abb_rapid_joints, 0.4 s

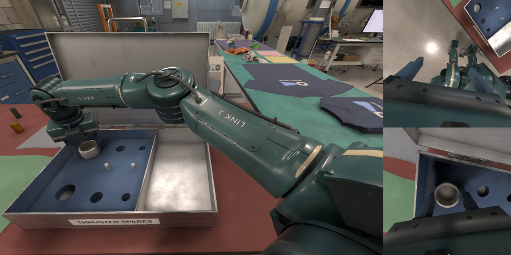R joints 98 -9 -108 42 -79 78 -124, 599 50 58, 18 -1 -98, -10 -99 0, 57. L joints 15 144 31 96 -23 115 -148, 228 269 442, 0 0 -100, 0 -100 0, 110. Torso joints 278. Base. Head -32 37. Camera 103 -45 420, 68 -42 -60, -52 -85 0
T_ROB_R: MoveAbsJ [98.0,-9.5,-107.5,41.6,-79.1,77.6,-123.9], vmax, fine, tool0;
T_ROB_R: g_MoveTo 56.9;
T_ROB_L: MoveAbsJ [15.0,144.1,31.1,96.2,-22.8,115.2,-147.9], vmax, fine, tool0;
T_ROB_L: g_MoveTo 110.0;
Set_torso [278.0];
Set_base [0.0,0.0,0.0];
Set_head [-31.6,37.2];

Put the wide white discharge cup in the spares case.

T_ROB_R: MoveAbsJ [97.7,-9.3,-107.6,41.9,-79.2,77.3,-123.7], vmax, fine, tool0;
T_ROB_R: g_MoveTo 53.1;
Set_base [0.0,0.1,0.0];
